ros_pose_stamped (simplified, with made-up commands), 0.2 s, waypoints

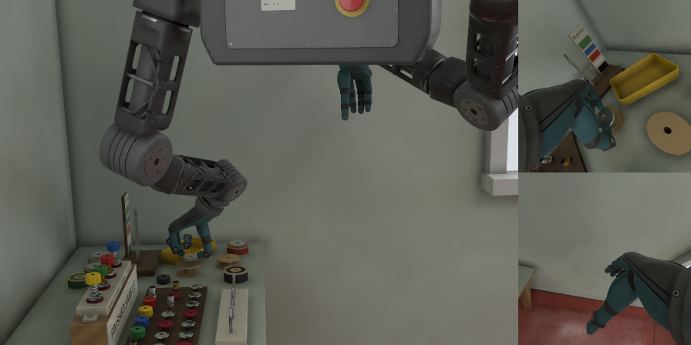R 525 75 367, 0 0 -100, 100 0 0, 96, tips 15 -12 123, 21 106 124, 4 106 125, -13 107 122. L 372 419 39, 0 0 -100, -3 -100 0, 20, tips 17 -22 107, 18 -70 108, 6 -45 65, -10 -42 58. Base. Camera -1081 -275 591, 92 33 -21, 33 -94 -3
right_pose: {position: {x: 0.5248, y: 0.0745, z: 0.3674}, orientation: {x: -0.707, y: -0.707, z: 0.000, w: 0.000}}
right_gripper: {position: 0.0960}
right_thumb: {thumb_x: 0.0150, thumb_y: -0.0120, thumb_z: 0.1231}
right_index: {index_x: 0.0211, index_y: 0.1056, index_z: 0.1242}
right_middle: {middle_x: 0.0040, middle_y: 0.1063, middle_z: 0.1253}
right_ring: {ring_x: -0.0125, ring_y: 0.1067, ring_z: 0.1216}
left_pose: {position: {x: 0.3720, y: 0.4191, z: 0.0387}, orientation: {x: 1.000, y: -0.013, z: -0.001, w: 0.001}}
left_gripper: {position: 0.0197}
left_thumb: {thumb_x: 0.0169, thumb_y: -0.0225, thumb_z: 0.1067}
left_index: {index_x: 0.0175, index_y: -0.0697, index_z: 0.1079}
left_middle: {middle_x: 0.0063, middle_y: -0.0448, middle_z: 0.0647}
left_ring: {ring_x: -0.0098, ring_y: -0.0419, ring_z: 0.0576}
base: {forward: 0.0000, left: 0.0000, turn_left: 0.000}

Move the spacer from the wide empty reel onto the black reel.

right_pose: {position: {x: 0.5248, y: 0.0741, z: 0.3674}, orientation: {x: -0.707, y: -0.707, z: 0.000, w: 0.000}}
left_pose: {position: {x: 0.3691, y: 0.3777, z: 0.0465}, orientation: {x: 1.000, y: -0.013, z: -0.001, w: 0.001}}
left_gripper: {position: 0.0046}
left_thumb: {thumb_x: 0.0162, thumb_y: -0.0252, thumb_z: 0.1049}
left_index: {index_x: 0.0180, index_y: -0.0646, index_z: 0.1067}
left_middle: {middle_x: 0.0063, middle_y: -0.0450, middle_z: 0.0647}
left_ring: {ring_x: -0.0097, ring_y: -0.0412, ring_z: 0.0580}
base: {forward: -0.0001, left: 0.0000, turn_left: 0.000}
